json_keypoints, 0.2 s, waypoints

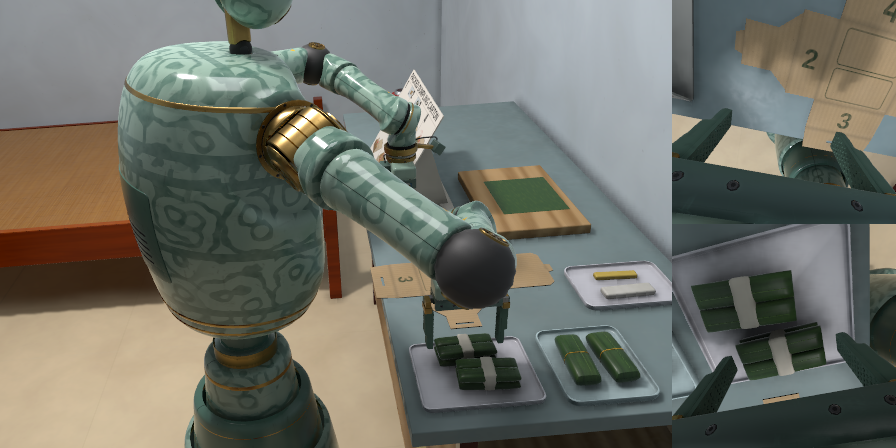R 281 -330 855, -1 -1 -100, -90 43 1, 110. L 412 51 907, -1 -2 -100, -43 -90 2, 110. Base. Camera -337 -1071 1575, 41 79 -46, 87 -49 -6
{"right": {"points": [282.9, -329.2, 974.8, 340.2, -357.8, 854.3, 222.7, -302.1, 855.4]}, "left": {"points": [412.7, 53.2, 1027.1, 383.8, -7.8, 908.5, 439.9, 109.4, 905.8]}, "base": [0.0, 0.0, 0.000]}

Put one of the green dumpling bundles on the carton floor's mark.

{"right": {"points": [281.3, -334.2, 939.7, 338.9, -362.4, 819.2, 221.0, -307.5, 820.2]}, "left": {"points": [412.7, 53.0, 1026.8, 383.8, -8.0, 908.2, 439.9, 109.2, 905.5]}, "base": [0.3, -0.2, 0.000]}
